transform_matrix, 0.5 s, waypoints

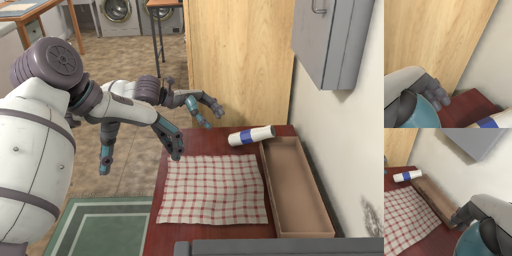R 623 -279 298, 0 0 -100, 100 0 0, 119, tips 21 -14 152, 30 130 154, 6 130 155. L 947 103 99, 50 -58 -64, -74 -67 3, 78, tips 22 -9 153, 30 -107 155, 6 -108 154. Base. Camera 563 -822 703, 26 80 -54, 94 -35 -6
right matrix: 0.000 1.000 0.000 0.623 1.000 0.000 -0.002 -0.279 -0.002 0.000 -1.000 0.298; gripper: 0.119; thumb: 0.021 -0.014 0.152; index: 0.030 0.130 0.154; middle: 0.006 0.130 0.155
left matrix: 0.449 -0.741 0.500 0.947 -0.458 -0.671 -0.584 0.103 0.767 0.033 -0.640 0.099; gripper: 0.078; thumb: 0.022 -0.009 0.153; index: 0.030 -0.107 0.155; middle: 0.006 -0.108 0.154
base: 0.000 0.000 0.000

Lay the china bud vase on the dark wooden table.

right matrix: 0.000 1.000 0.000 0.623 1.000 0.000 0.000 -0.278 0.000 0.000 -1.000 0.298
left matrix: 0.691 -0.650 0.316 1.014 -0.584 -0.759 -0.287 0.036 0.426 0.014 -0.905 0.106; thumb: 0.022 -0.009 0.154; index: 0.030 -0.108 0.155
